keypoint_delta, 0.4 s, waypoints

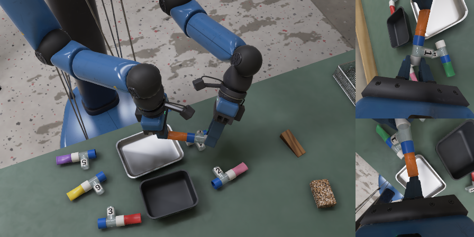R -34 843 480, 15 99 -2, -14 0 -99, 0. L 94 842 464, -34 78 -53, 11 59 80, 25. Camera 935, 1 85 53, 100 -1 0

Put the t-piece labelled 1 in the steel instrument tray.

R515500498502500504501500495 L495500501497485480503514519
